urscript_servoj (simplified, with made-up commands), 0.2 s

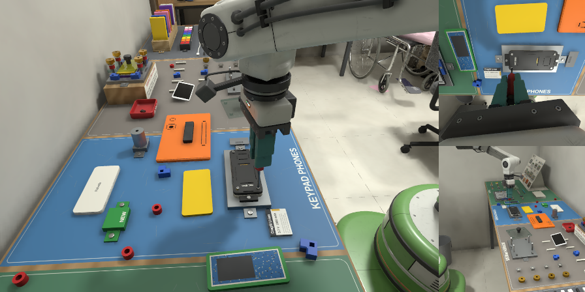R joints -84 84 117 125 -68 -72 122, 595 116 908, 0 0 -100, 21 -98 0, 15. Torso joints 502. Base. Camera 660 476 1208, 1 -79 -61, -100 1 -4
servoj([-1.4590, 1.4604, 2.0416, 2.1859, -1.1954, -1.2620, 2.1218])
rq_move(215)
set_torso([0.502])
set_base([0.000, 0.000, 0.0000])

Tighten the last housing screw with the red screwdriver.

servoj([-1.4758, 1.4424, 2.0152, 2.1936, -1.1965, -1.2966, 2.0919])
rq_move(255)
set_base([0.000, 0.000, 0.0004])
